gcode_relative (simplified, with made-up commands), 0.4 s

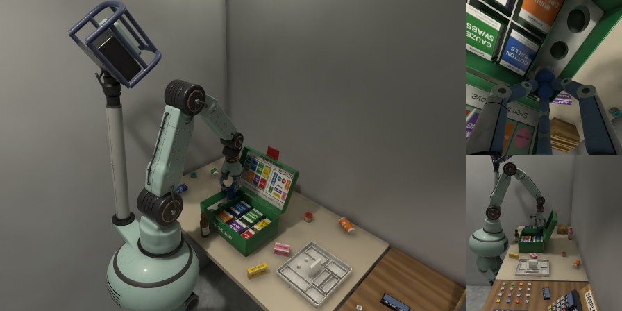R 361 64 121, -1 1 -100, 0 100 1, 27, tips 0 -21 146, 20 11 146, -18 11 146. Base. Camera -372 -780 962, 57 64 -51, 75 -67 -1

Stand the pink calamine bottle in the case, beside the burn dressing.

G91 G1 X0.0 Y1.0 Z11.0 A0.0 B0.0 C0.0 S26.9
